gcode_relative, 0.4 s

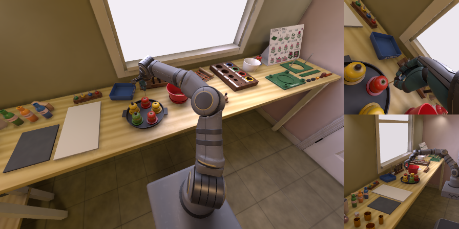R 634 64 149, 0 0 -100, 99 11 0, 9, tips 13 29 103, 20 52 105, 5 50 104. Base. Camera 13 131 613, 61 -24 -76, -36 -93 0

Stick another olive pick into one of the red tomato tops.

G91 G1 X0.2 Y1.7 Z-1.3 A0.0 B0.0 C0.0 S0.0
